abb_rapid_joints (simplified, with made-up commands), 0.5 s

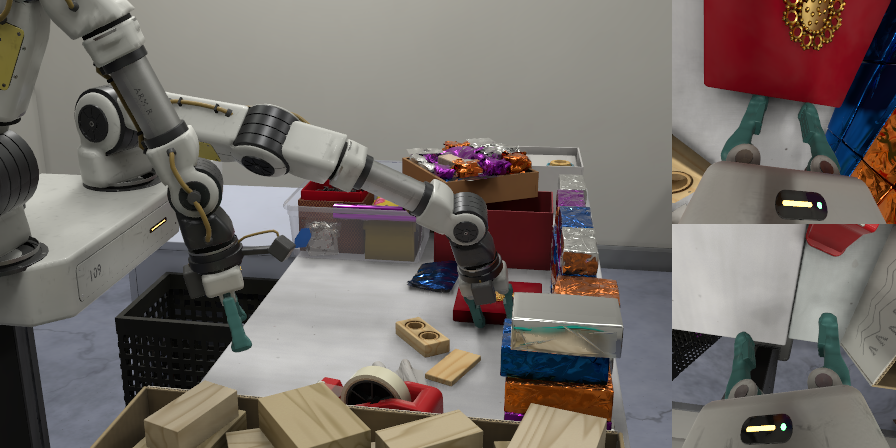R joints 1 15 14 142 -7 12 -5, 351 -110 134, 19 8 -98, 39 -92 1, 72. L joints -16 89 -44 40 33 47 88, 662 228 24, 24 29 -93, 97 0 25, 35. Torso joints 634. Camera 710 -1063 605, -22 92 -31, 97 22 -2
T_ROB_R: MoveAbsJ [1.1,14.9,13.5,142.0,-7.3,11.8,-4.6], v10, fine, tool0;
T_ROB_R: g_MoveTo 72.0;
T_ROB_L: MoveAbsJ [-16.1,88.7,-44.2,40.4,33.1,46.6,88.5], v10, fine, tool0;
T_ROB_L: g_MoveTo 35.0;
Set_torso [634.4];

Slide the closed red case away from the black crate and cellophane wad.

T_ROB_R: MoveAbsJ [1.0,15.0,13.5,141.8,-7.3,11.9,-4.5], v10, fine, tool0;
T_ROB_L: MoveAbsJ [-13.0,88.7,-43.5,40.1,33.1,45.8,85.6], v60, fine, tool0;
